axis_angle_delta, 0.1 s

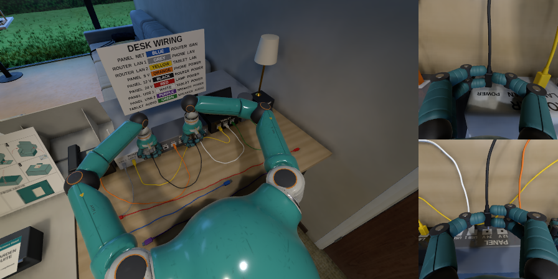R 526 -124 87, 0 0 -100, 2 100 0, 6, tips 0 -13 129, 12 10 130, -12 10 130. L 602 74 29, 1 -1 -100, 4 100 -1, 6, tips 0 13 129, 12 -10 131, -12 -10 131. Base. Camera -46 109 754, 61 -34 -72, -50 -87 -1

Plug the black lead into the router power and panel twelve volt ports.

right position: 0.0 0.0 0.0; gripper: 0.0; thumb: 0.0 1.3 -0.7; index: 0.0 -1.3 -0.9; middle: 0.0 -1.2 -0.6
left position: 0.1 0.0 0.0; rotation: 0.01 0.41 0.91 0.1; gripper: 0.0; thumb: 0.0 -1.4 -0.9; index: 0.0 1.3 -0.7; middle: 0.0 1.2 -0.7
base: 0.0 0.0 0.0
